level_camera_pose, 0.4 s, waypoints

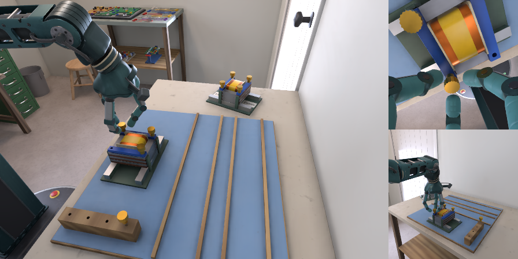R -196 351 452, -13 99 -5, -92 -14 -35, 28, tips 0 -23 152, 19 11 151, -19 11 152. Base. Camera 455, -2 64 77, 100 3 0
R451588363487599495408486465028t500500500i500500500m500500500 B500500500

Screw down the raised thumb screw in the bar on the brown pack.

R451588363496599486475486404028t500500501i499500500m501499499
